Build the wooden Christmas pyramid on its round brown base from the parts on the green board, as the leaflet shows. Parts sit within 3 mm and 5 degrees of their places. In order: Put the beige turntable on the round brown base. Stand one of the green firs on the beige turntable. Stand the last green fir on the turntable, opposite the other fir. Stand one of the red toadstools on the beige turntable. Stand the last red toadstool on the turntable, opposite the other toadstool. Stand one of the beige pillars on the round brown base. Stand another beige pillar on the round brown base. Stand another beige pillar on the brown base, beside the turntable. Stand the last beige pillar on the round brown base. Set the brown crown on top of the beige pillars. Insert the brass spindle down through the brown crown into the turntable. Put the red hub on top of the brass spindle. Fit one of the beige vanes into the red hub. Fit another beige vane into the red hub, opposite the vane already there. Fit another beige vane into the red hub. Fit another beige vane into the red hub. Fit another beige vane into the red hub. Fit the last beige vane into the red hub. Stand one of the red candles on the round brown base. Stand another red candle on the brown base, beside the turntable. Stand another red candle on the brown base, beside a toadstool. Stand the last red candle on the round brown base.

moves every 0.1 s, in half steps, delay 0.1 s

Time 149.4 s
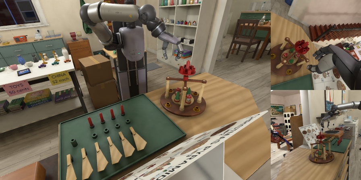C533 R530554387505600502596495472031t512517605i518561606m503561605r489561602e439507425

R385598453
R394610455
R401618457
R406622458e441574491
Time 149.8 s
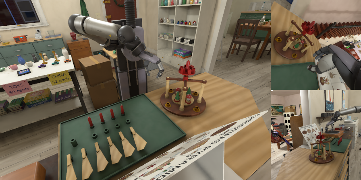C533 R510572379505600502596495472031t512517605i518561606m503561605r489561602e425517424

R412618464e448574493
R422606470
R435584478
R452562485
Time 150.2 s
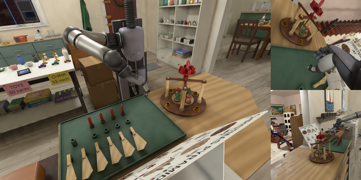C533 R496591373505600502596496472031t512517605i518561606m503561605r489561602e417529423

R465540490
R477524494
R487512498
R494506500
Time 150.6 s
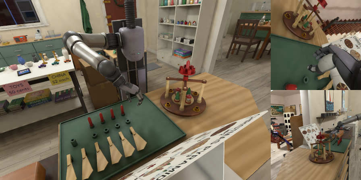C533 R490597371505600502596496472031t512517605i518561606m503561605r489561602e414532424

hold
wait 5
R503496503
hold
hold
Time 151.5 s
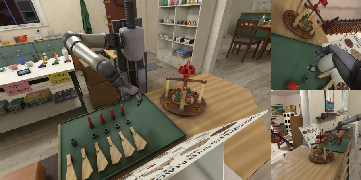C533 R490597371505600502596496472031t512517605i518561606m503561605r489561602e414532424

hold
B501499501
B507495511
B517487528
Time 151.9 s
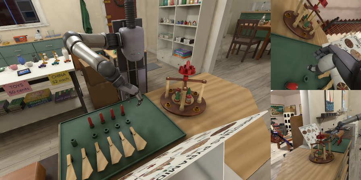C533 R491597371505600502596496473031t512517605i518561606m503561605r489561602e415532422

B529479545
R501506491 B537473556
B539472558
B534476552
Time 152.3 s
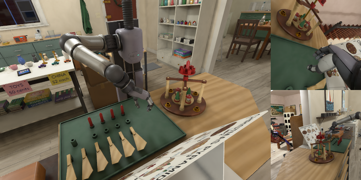C533 R505598356505600503599496487031t512517605i518561606m503561605r489561602e422532396

B524483537
R503494510 B511492518
hold
hold
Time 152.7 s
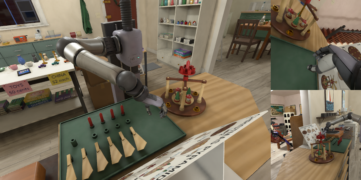C533 R513598351504600503600496494031t512517605i518561606m503561605r489561602e427532385

hold
hold
hold
hold
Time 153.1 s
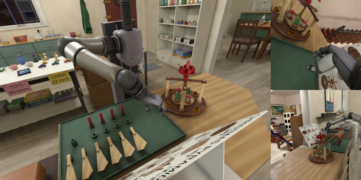C533 R513598351504600503600496494031t512517605i518561606m503561605r489561602e427532385

hold
hold
Rt500498500i500503500m500502500
Rt500490501i501512501m501508501r500492496
Rt500480501i502518501m501518502r501478482
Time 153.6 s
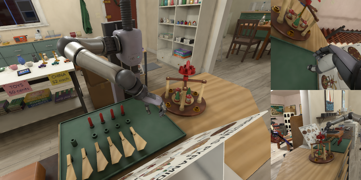C533 R513597351504600503600496494033t512516605i518563606m503562605r489561602e427532385

Rt500476498i502523498m502524500r502473465
Rt500481498m502521499r502481462
Ri501510498r501494472
Rr500499488
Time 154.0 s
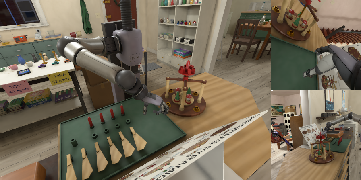C533 R513597351504600503600496494081t512492604i520587605m505587606r491533565e427532385

Rr500500495
Rr500500497
hold
hold
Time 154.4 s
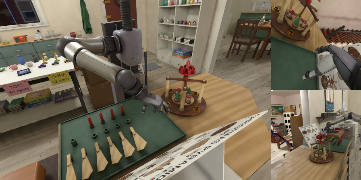C533 R513597351504600503600496494081t512490603i520589604m506590606r491534555e427532385

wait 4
R498486501500492500500t500510502i500492501m500495500
R491474497500480500500t500517502i500485501m500488500
R473466487500462500500t500516501i500486500
R452468481498444501500t500512500i500489500m500489500
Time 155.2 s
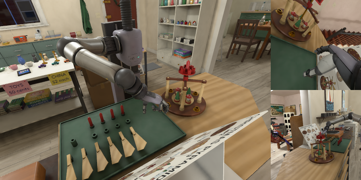C533 R511594350504600503600496504062t512503605i520576605m506580606r491534555e427533385

R431490473498434501500t500511500i500488500m500489500
R417516469497432503500i500488500m500488500
R412546466495450504500t500507500i500495500m500488500
R415564469493470504500t500504500i500496500m500494500
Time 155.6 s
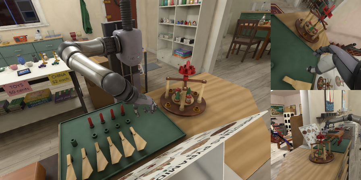C533 R498596345502600503591497541039t512514605i520564605m506566606r491534555e427538384

R434566476493488504500t500503500m500495500
R455558484t500503499i500497500m500497499
R479542492t501515497i499491499m500491498r500500498
R491528499t500505499i500497500m500497499r501500500
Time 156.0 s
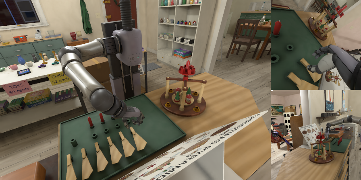C533 R488606341500600500589500546028t513519604i520560605m505560605r491534555e425543384

R498516501500500500500t500498500i500501500m500501500r500500501
Rt500493501m500504501
hold
hold
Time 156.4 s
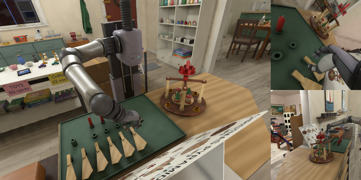C533 R488609341500600500589500546030t513518604i520561605m506561605r491534556e426543384

R503510503t500503500i500496500m500496500
R503522503t500505500m500495500
R501528504i500495500m500495500
R501522502t500504500i500495500m500495500
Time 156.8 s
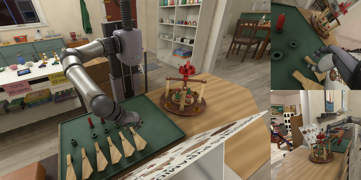C533 R488612341500600500589500546022t513522604i520557605m505557605r491534556e426545383

R501512502i500495500m500495500
Rt500503500i500495500m500495500
Rt500503500i500495500m500495500
Rt500503500i500495500m500495500
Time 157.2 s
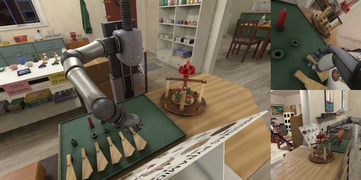C533 R488613341500600500589500546013t513525604i520551605m505551605r491534556e427545383

Rt500503500i500495500m500495500
Rt500503500i500499500m500495500
R502500499505500503500t500501500i500498499m500499499
R502498499508500506500t500505498i499496498m499498498r500500498
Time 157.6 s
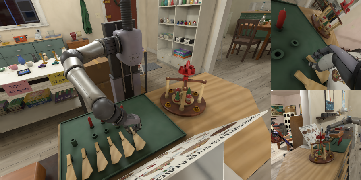C533 R488613341500600501589500546010t513526605i520549606m506548606r491534556e427545383

R502488499
R502474501t500505499m500496499r500500497
R502462501t500505499i499496499
R503456503r500500498
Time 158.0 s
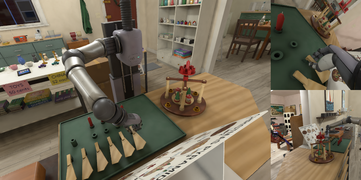C533 R488610341498600504589500546009t513526604i520548605m506547605r491534553e428544383

R511450507r500500498e494488502
R524442511
R542422521
R557400529r500501499
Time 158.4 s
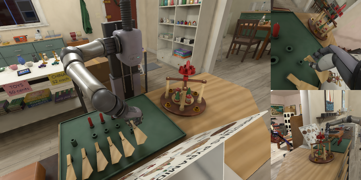C533 R491601342498600504589500546009t513526604i520548605m506547605r491534551e428541383

R567380540500502500500
R570368552500506500500
R576372565499512498500
R585382574499518498500
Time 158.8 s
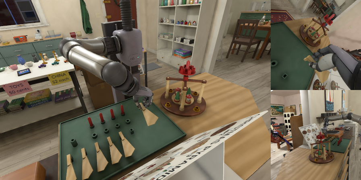C533 R503579350498600503590501543009t513526604i520548605m506547605r491535550e430531385

R597402583498524499500e515446514
R608420588498530499500e527446513
R617440590495534497500e541444512
R625454587495536497500
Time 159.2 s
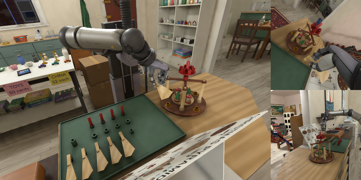C533 R521564364499600502596501527009t513526604i520548605m506547605r491535550e434520387

R630466584495536497500
R631474581498534499500
R623482573498530499500
R609488563498524499500
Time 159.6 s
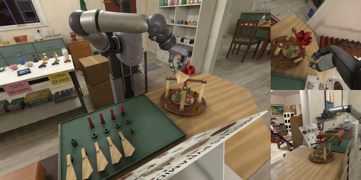C533 R544559378499600500600501507009t513526604i520548605m506547605r491535550e449509392

R586494549498518499500
R563498535499512498500e556484519
R542500523499508498500t500506499i500498500r500501499e536494510
R527502513
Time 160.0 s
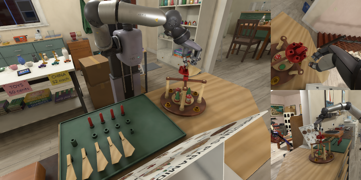C533 R556559385499600499600501498009t513526604i520548605m506547606r491535550e461504396

R512502507
R506502505
hold
hold
hold
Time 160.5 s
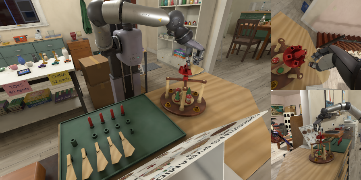C533 R558559386500600499600500498009t513527605i520548606m506547606r491536549e462504396

hold
R500500500502498499500
R502502499504498499500
R502506499504498499500
R502508501
R501510502
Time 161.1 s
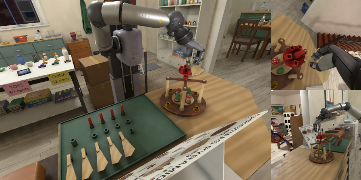C533 R558560385500600500600500499009t513527605i520548606m506547606r491536549e462506395

R501510504
hold
hold
R501500502
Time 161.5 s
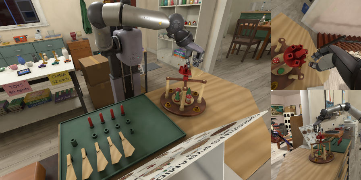C533 R559561386501600501600500499009t513527605i520548606m506547606r491536549e463506395

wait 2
R499504502
R499510502500502500500
R499516502502504499500
R499518502
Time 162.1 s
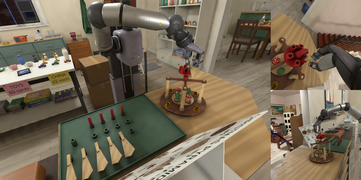C533 R558563386501600501600499498009t513527605i520548606m506547606r491536549e462506395

R499518502500504500500
R499514502
hold
hold
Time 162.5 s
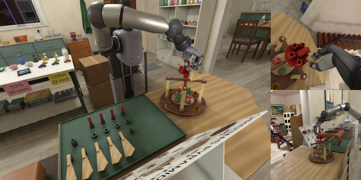C533 R558566386501600501600499496009t513527605i520548606m506547606r491536549e463506395

Rt501506498
hold
hold
hold
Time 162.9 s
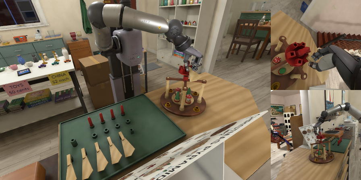C533 R558566386501600501600499496008t513527604i520548606m506547606r491536549e463506395

R501500502t500504499m499498499
Rt500502500i500499500m500499500
Rt500499500i500501500m500501500
Rt500498500i500502500m500502500
Rt500497500i500504500m500504500
Rt500496500i500505500m500505500
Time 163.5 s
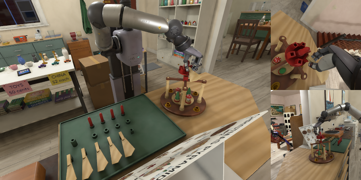C533 R558566386501600501600499496012t513525604i520549606m506549606r491536549e463506395

Rt500491500i500512500m500512500r500499503
Rt500494500r500499504
Ri500507499r500499504
Rr500499503
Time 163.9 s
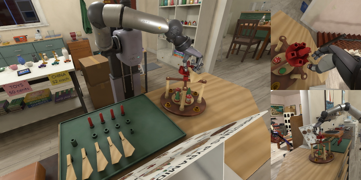C533 R558566386501600501600499496030t513518605i520560606m506560606r491535552e463506395

hold
Rr500500502
R501496502
R501486502
R498474501500502500500
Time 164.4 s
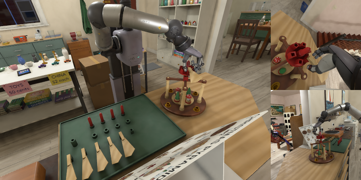C533 R558566386501600501600499496032t513517605i520561605m506561606r491534555e463506395

R492472494500508500500
R481476487500516500500
R467482473500532500500
R452484460500548500500
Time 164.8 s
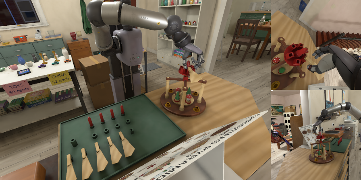C533 R556562384501600501600499490032t513517605i520561605m506561606r491534556e460502397

R441488449500564500500
R433488445500578500500
R433490443500586500500e502434587
R433490443498592501500e522440594
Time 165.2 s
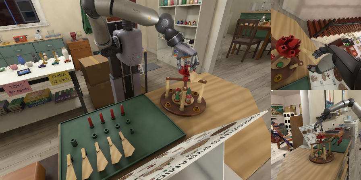C533 R546560375501600501588499453032t513517605i520561605m506561606r491534556e457492409

R435494445498594501500e541452592
R435496445499594502500e554464588
R437496444501594502500
R437498444501594502500
